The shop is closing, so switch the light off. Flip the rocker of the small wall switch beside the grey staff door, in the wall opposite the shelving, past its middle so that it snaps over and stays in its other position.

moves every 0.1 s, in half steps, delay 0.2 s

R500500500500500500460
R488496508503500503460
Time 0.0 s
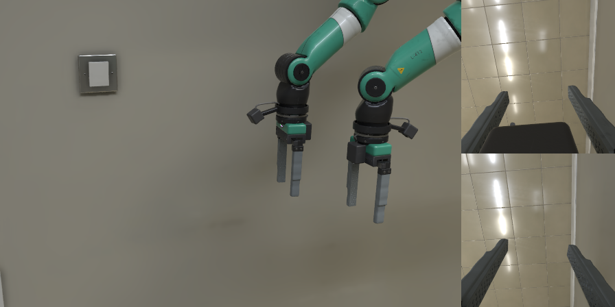C517 R533607539499600499477501597080e571500555 L568608510500600500461500592080e607501501

R468492521505500509460
R441484542510500518460
R417476560516500524460
R401466572520500528464
R397460580522500531500
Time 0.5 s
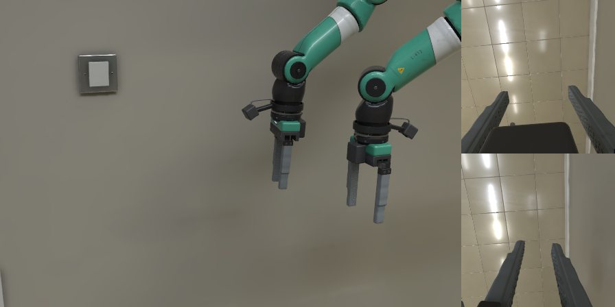C517 R527605543494600503477496597029e571500556 L568608510500600500461500592080e607501501

R400456583522502531500
R403450586522502531500e486490520
R406444586524504533500e479478519
R410440588525504531500e473468518
R423442579522504528500e475468517
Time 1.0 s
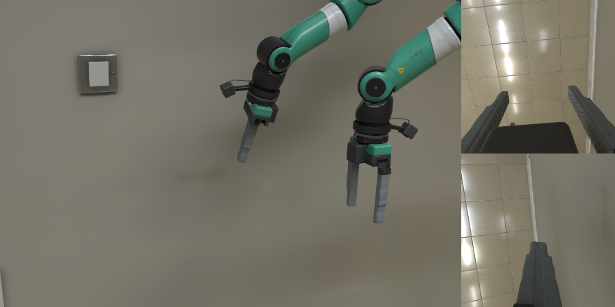C517 R506596560472595517480477595000e569501561 L568608510500600500461500592080e607501501

R438448568518504524500
R459462547513502515500
R480480526508502509500
hold
R499498501
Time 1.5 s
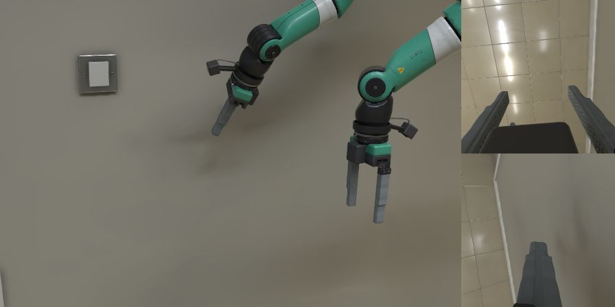C517 R492586574458585530488462592000e564495565 L568608510500600500461500592080e607501501

hold
hold
B501500500
B507501500
B519503500
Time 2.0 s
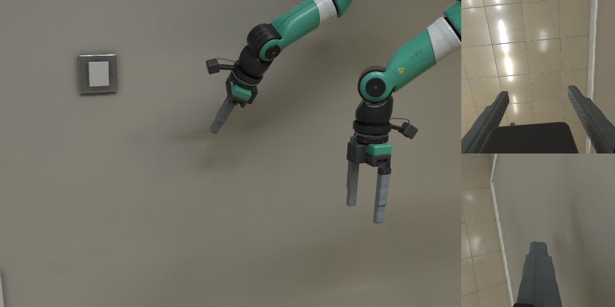C517 R491585575457584531489460591000e564494565 L568608510500600500461500592080e607501501

B532505500
B544507500
B553508499
B559509499
B562510500
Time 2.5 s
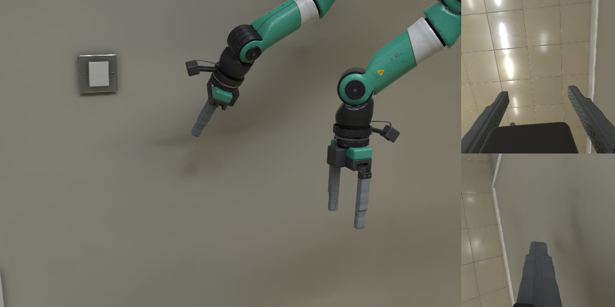C517 R479585567457584531489460591000e554494558 L555609502500600500461500592080e597501494

R500500500 B563510500
B562509499
B558508499
B550508500
B540507500
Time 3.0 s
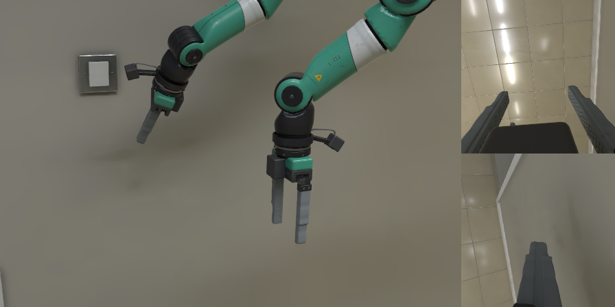C517 R450585550457584532489460591000e525494541 L526608484500600500462500592080e568501477

B529505500
B517502500
hold
hold
hold
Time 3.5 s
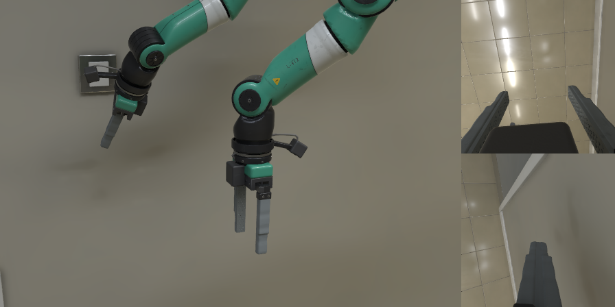C517 R435585541457585532489460591000e508494531 L511608475500600500462500592080e551501467

hold
hold
R499500501500500503500
hold
hold
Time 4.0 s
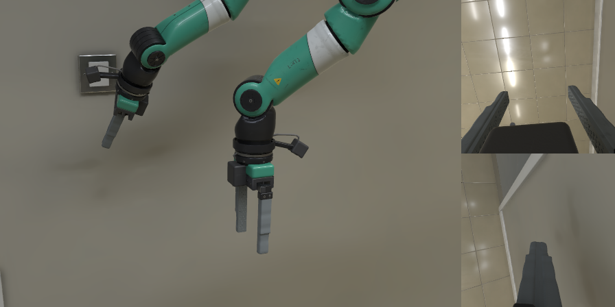C517 R436585541457584532489460591000e509494531 L512608476500600500462500592080e551501467

R499500499
hold
hold
R500500500
hold
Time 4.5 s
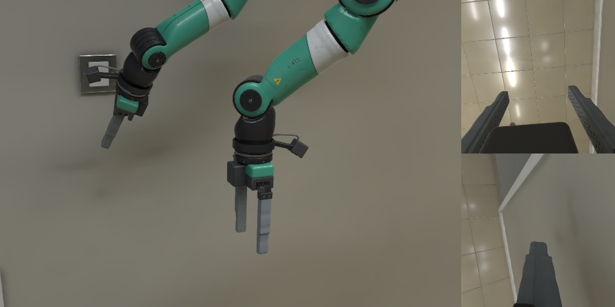C517 R435585541456584532490460591000e508494531 L512608476500600500462500592080e551501467

R500500503
R498502504
R498504504
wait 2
R501500501
hold
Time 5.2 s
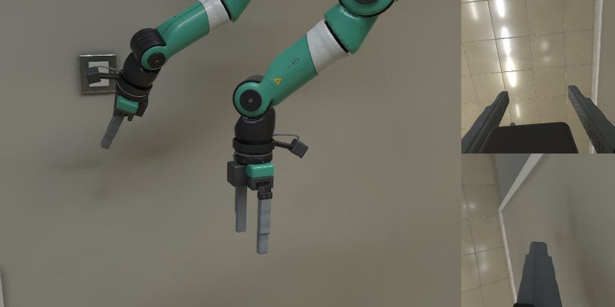C517 R435586542456584531490460591000e509496531 L512608476500600500462500592080e551501467

hold
hold
hold
R496498501501498501500
R488496505504498504500
R481490512508498509500
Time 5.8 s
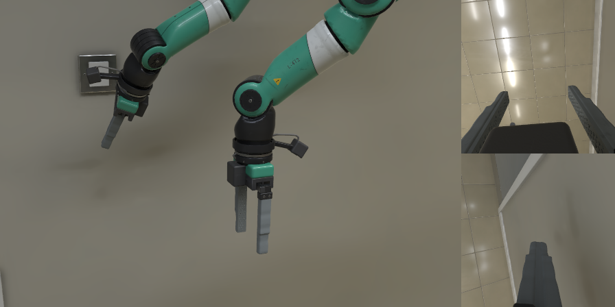C517 R435586542456584532490460591000e509495531 L512608476500600500462500592080e551501467

R472480520512496516500
R462468526517496522500e522534504 Le500500500
R457456533522496528500
R458444537526498533500
R465430542528500537500
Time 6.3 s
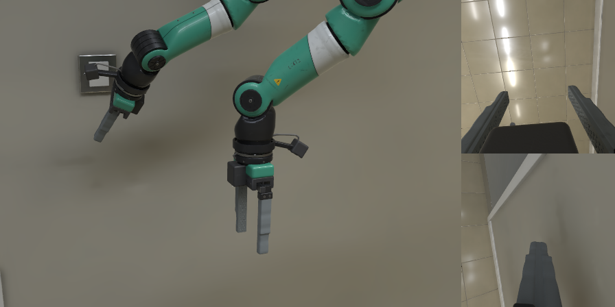C517 R430582546447577536492453588000e512500532 L512608476500600500462500592080e552502467

R475416544529500539500
R487406546530502540500
R499400544529504539500
R509400540526506538500
R516408536522508534500
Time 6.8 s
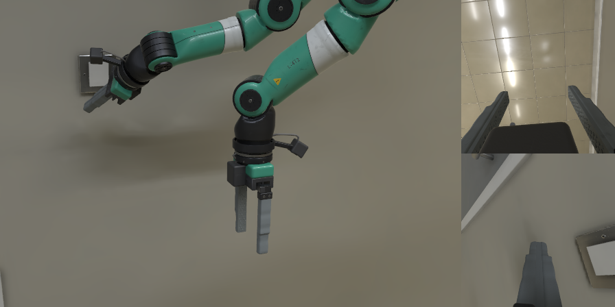C517 R424566554430552549506436576000e522512534 L512608476500600500462500592080e551501467

R519420531518506529500
R518436524514506522500
R515458516510504515500
hold
hold
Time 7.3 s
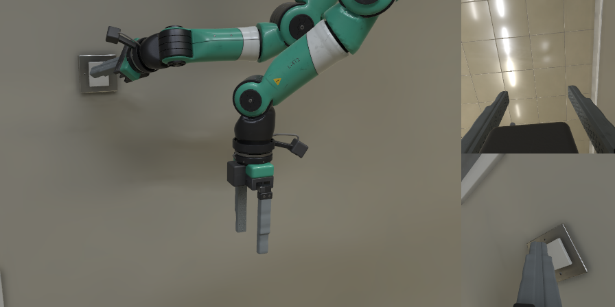C517 R427549561424529558524429567000e532521536 L512608476500600500462500592080e551501467

hold
hold
R496498511
R493498522
R490498531
R487500533
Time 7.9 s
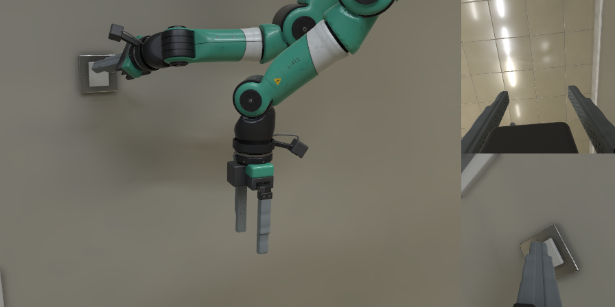C517 R427547562424526559526429565000e534522537 L512608476500600500462500592080e551501467

R488500532
R490502528
R493502522
R492500518
hold
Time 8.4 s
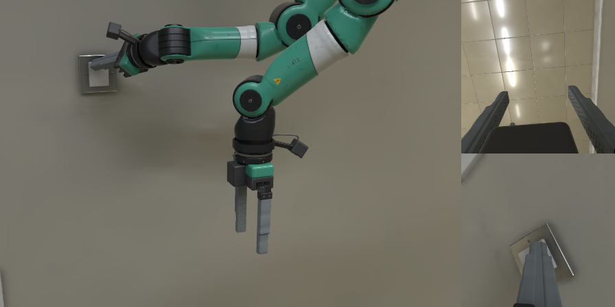C517 R425547569424526559526429565000e532521539 L512608476500600500462500592080e551501467

R495500512
hold
hold
R508500479
R520506450499500499540
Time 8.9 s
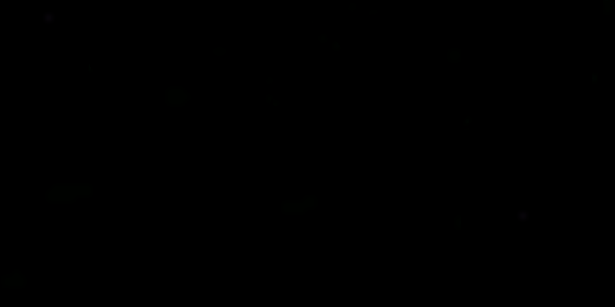C517 R424547570423526559526429565000e531521540 L512608476500600500462500592080e551501467

R529526421492496491540
R533550407483490483540
R528568414476486476540
R523582423472484471540
R517588437469486468540
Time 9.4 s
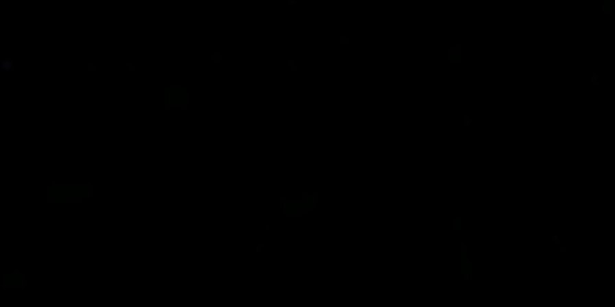C517 R428551560424531556522430568018e534522537 L512608476500600500462500592080e551501467

R513590446468488467534
R510590454468492467500
R510588459470494466500
R506582465472498463500
R506570471477502462500
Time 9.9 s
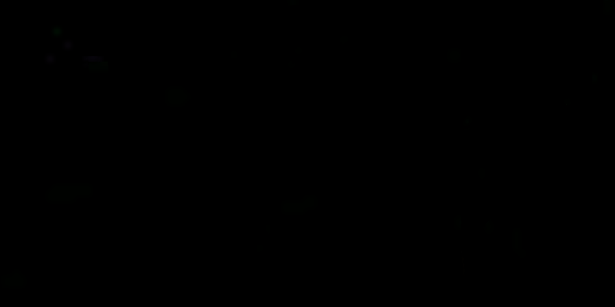C517 R432569547429558540501444583080e534522535 L512608476500600500462500592080e551501467

R503550479485508462500
R504532486494510466500
R502514493499508477500
hold
hold
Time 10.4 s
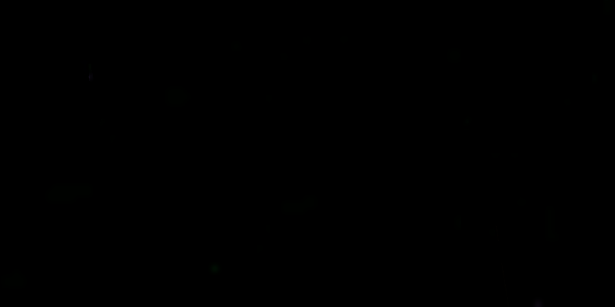C517 R433582541448579532490458590080e520510533 L512608476500600500462500592080e551501467

hold
hold
hold
hold
hold
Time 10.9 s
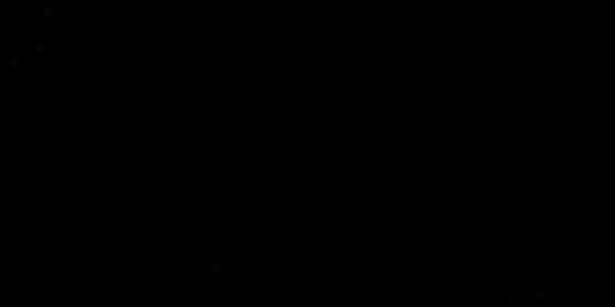C517 R433583540453582532490458590080e515505532 L512608476500600500462500592080e551501467

hold
hold
hold
hold
hold
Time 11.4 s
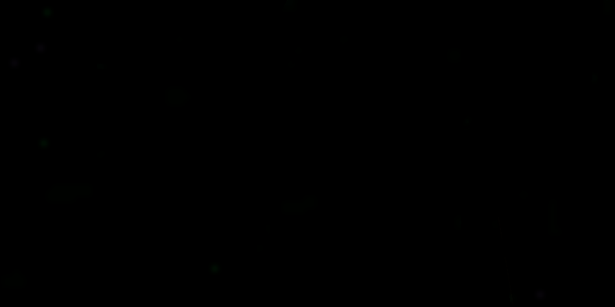C517 R433583540453582532490458590080e515505532 L512608476500600500462500592080e551501467

done
